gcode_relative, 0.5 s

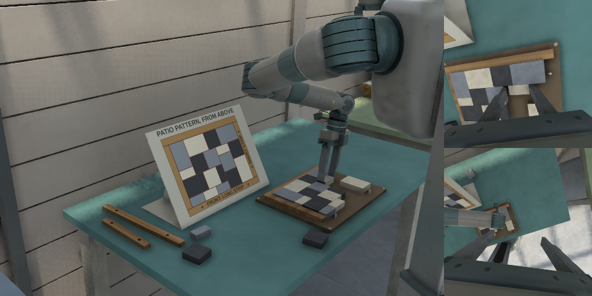R 499 -160 1358, 0 0 -100, 0 -100 0, 128. L 481 -17 922, -8 17 -98, 44 -88 -19, 63. Base. Camera -786 847 1628, 87 -32 -38, -35 -94 1

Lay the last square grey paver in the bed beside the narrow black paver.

T1 G91 G1 X-0.3 Y1.0 Z0.2
T2 G91 G1 X-3.5 Y6.7 Z0.7 A0.0 B0.0 C0.0 S62.4
